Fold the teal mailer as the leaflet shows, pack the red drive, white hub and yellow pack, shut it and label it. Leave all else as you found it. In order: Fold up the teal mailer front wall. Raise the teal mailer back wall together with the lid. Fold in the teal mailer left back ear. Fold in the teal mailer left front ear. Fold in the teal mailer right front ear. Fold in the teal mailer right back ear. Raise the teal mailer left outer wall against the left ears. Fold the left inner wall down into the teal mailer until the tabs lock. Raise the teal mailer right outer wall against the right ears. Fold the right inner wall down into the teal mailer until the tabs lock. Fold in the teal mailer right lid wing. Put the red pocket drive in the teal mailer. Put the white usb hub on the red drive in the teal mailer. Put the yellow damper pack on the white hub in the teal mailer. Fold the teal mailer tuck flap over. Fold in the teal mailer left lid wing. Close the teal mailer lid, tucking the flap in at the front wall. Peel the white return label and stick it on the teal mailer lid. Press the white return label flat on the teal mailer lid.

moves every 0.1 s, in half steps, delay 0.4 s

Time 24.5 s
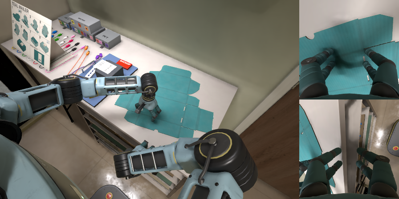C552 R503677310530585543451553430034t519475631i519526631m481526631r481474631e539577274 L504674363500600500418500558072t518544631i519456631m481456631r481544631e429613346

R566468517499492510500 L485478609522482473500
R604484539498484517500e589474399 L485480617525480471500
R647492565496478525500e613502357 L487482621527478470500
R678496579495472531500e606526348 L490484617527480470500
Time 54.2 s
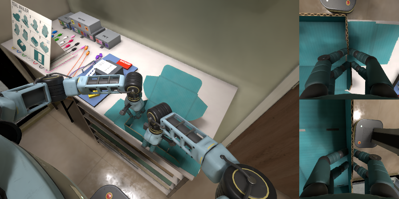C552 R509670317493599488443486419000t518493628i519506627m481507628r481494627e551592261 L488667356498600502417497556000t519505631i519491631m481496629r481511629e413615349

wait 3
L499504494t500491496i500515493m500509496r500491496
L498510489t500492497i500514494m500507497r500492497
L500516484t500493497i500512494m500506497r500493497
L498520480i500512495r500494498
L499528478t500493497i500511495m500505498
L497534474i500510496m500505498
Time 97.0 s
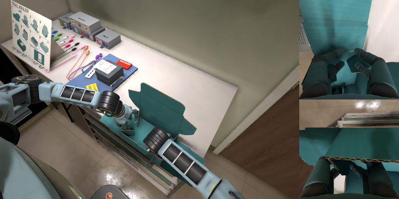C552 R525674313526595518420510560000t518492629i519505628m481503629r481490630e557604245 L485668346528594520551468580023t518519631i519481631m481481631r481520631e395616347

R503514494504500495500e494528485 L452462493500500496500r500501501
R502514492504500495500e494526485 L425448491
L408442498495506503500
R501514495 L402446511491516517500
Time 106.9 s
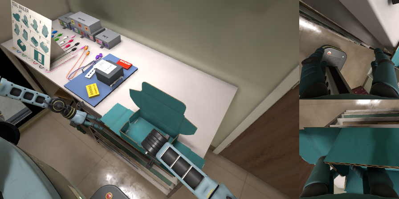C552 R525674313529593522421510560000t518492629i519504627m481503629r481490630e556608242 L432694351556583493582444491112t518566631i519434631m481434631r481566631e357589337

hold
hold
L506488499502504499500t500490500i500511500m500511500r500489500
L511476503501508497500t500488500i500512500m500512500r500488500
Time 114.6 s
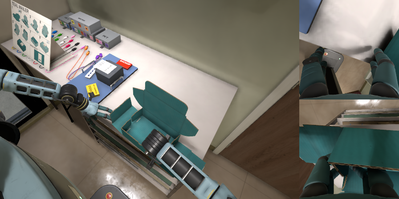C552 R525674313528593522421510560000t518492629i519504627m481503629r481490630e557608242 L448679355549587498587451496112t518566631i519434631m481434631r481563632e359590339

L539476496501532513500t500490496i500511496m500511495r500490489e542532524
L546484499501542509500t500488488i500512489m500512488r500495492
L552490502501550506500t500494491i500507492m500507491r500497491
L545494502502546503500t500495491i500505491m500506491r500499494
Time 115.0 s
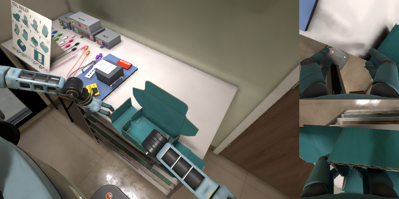C552 R525674313528593522420510560000t518492629i519504627m481503629r481490630e557608242 L451672354535593498593464492089t518553632i519447632m481447631r481549632e362592341

L531496501501530502500t500499500i500504500m500504500r500497498
Lt500493499i500512498m500511498r500491497
Lt500489498i500518496m500517496r500485495
Li500514495m500514495r500488495
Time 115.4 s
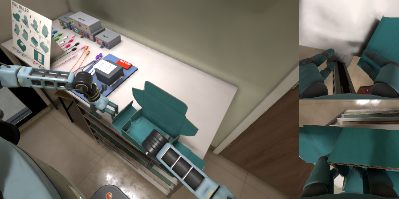C552 R525674313528593522420510560000t518492629i519504627m481503629r481490630e557608242 L457668354528596492592470473061t518538623i519461624m481461623r481537623e369597345

Lt500495498i500507497m500507497r500494497
Lt500508500i500488500m500488501r500516503
Lt500507499i500489499m500488500r500516502
L502502499494504490500
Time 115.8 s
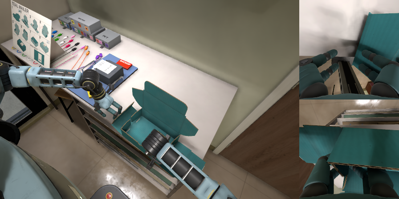C552 R525674313528593522420510560000t518492629i519504627m481503629r481490630e557608242 L461668355526596488587471461046t518532620i519470621m481470620r481528618e373600347

L504502500489510477500t500501498i500496498r500508499
L505504501482514464500m500499499
L508504502481516460500r500504499
L508506502479516459500r500504499
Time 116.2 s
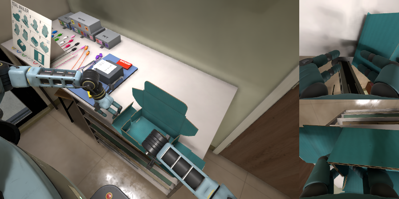C552 R525674313528593522420510560000t518492629i519504627m481503629r481490630e557608242 L461668355526596488587471461047t518533619i519470619m481470619r481531618e373600347

L511506503479518459500r500504499
L513508502476518459500
L515508503476520459500
L518510499476518463500
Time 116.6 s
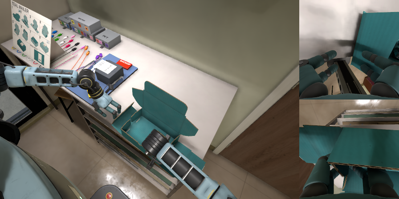C552 R525674313528593522420510560000t518492629i519504627m481503629r481490630e557608242 L462669355540589478579455458051t518534617i519466617m481466617r481535617e370598345

L520510495480516470500
L522508490486510480500
L523506484
L526504480
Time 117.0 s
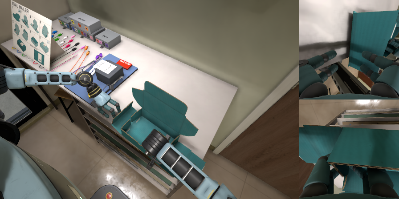C552 R525674313528593522420510560000t518492629i519504627m481503629r481490630e557608242 L463670355555574462562433459051t518534617i519466617m481466617r481534617e369601344

L528504477
L524502481r500505500
hold
hold
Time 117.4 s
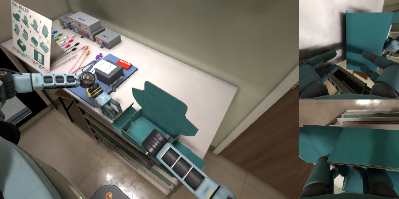C552 R525674313528593522420510560000t518492629i519504627m481503629r481490630e557608242 L467671354562562452549422462051t518534617i519466617m481466617r481534617e373607343

L504500495
hold
hold
hold
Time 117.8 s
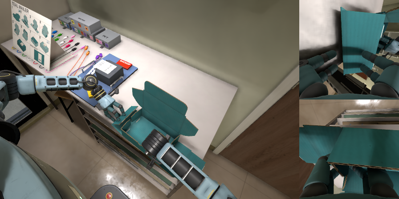C552 R525674313528593522420510560000t518492629i519504627m481503629r481490630e557608242 L470671351562562451549421462051t518534617i519466617m481466617r481534617e374608344

L516500500
L529500502
L535500500500500500500
L531498501498500497500
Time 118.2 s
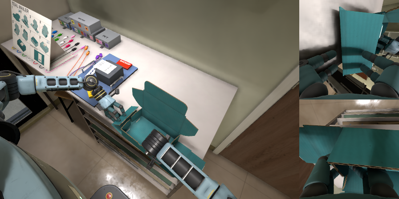C552 R525674313528593522420510560000t518492629i519504627m481503629r481490630e557608242 L471671351562562451549421462051t518534617i519466617m481466617r481534617e375609344

L522490501493500488500
L514482501486500480500
L509476499483500480500
L508472498483500480500
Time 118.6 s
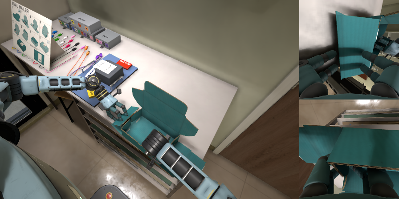C552 R525674313528593522420510560000t518492629i519504627m481503629r481490630e557608242 L474671351562562451548421462051t518534617i519466617m481466617r481534617e377610344

L509470495486500485500
L512470493490500487500
L516470491492498491500
L516472488
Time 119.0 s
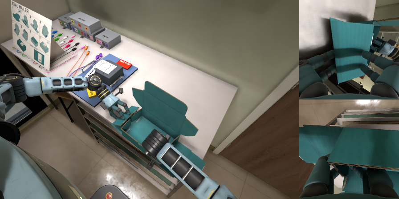C552 R525674313528593522420510560000t518492629i519504627m481503629r481490630e557608242 L476669352566553448542415467051t518534617i519466617m481466617r481534617e379612344

L515480489498500497500
Lr500502500
Lr500500499
L502498496
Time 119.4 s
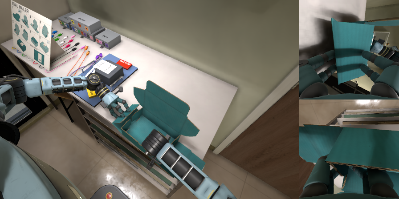C552 R525674313528593522420510560000t518492629i519504627m481503629r481490630e557608242 L478664351570544444535410473052t518534617i519466617m481466617r481535617e379613343

hold
hold
L513490490508500502500
L524484481516498504500r500501500
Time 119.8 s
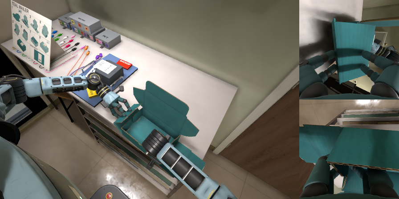C552 R525674313528593522420510560000t518492629i519504627m481503629r481490630e557608242 L479662350571543444534410473052t518534617i519466617m481466617r481535617e379613343

L533480476525496506500
L533482476528494509500
L529484478532490507500
L527488479534486506500i500501499
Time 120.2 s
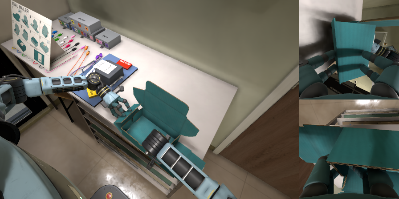C552 R525674313528593522420510560000t518492629i519504627m481503629r481490630e557608242 L479662350571543444534410473052t518534617i519466617m481466617r481533616e378613343

L524490481537482504500
L522492482539480503500
L520494483541476499500
L519494484542474496500i500499500m500501499
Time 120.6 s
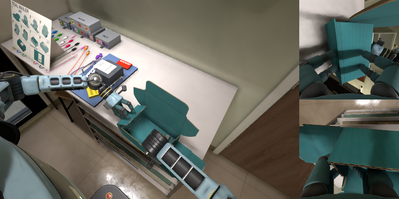C552 R525674313528593522421510560000t518492629i519504627m481503629r481490630e557608242 L484659347570554453539416461052t518534617i519466617m481466617r481533617e377610344

R499514494 L514494487532480495500
hold
hold
L503498498
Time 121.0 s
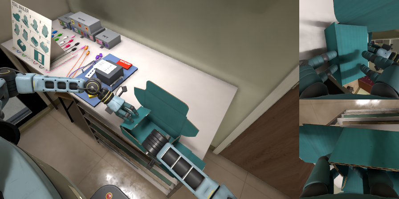C552 R525674313528593522421510560000t518492629i519504627m481503629r481490630e557608242 L487658345573564474546427449051t518534617i519467616m481466617r481533617e375606345

hold
hold
L508508498506498510500
L514518496511496519500
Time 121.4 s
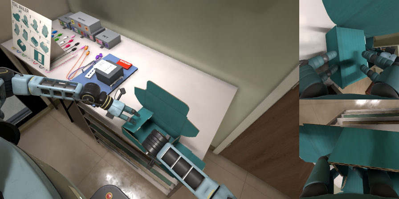C552 R525674313528593522421510560000t518492629i519504627m481503629r481490630e557608242 L489658344576565489549433444051t518534617i519467616m481466617r481533617e373605345

L517528497515494526500
L516532500516492528500
L515538503516492528500m500499501e547528509
L515542505515494526500t500494495i500506495m500499500r500494495
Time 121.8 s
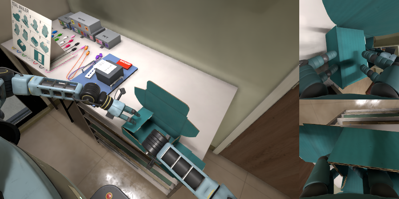C552 R525674313528593522421510560000t518492629i519504627m481503629r481490630e557608242 L489658344575565490549434443051t518534617i519467616m481466617r481533617e374605345

L514544504514498524500
L511538503513500522500r500501500
L509534499512504521500t500497497i500503497m500497503r500503502
L509530499514504520500t500498500i500503500m500504499r500497499
